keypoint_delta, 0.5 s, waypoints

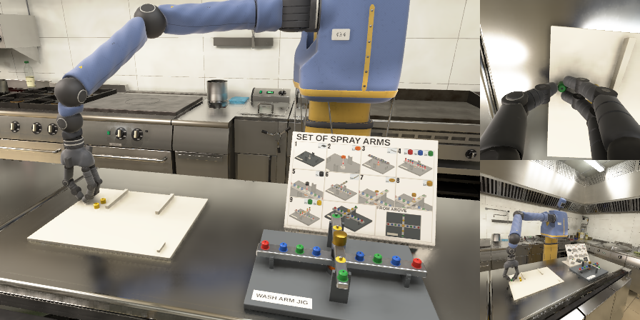R -543 531 1050, 0 100 0, 98 0 -20, 7, tips 0 -15 177, 15 15 178, -15 13 178. Base. Camera 565, 0 36 93, 100 0 0

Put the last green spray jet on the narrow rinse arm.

R530469491507500498493500501t500502499i500497499m500499500 B500500500
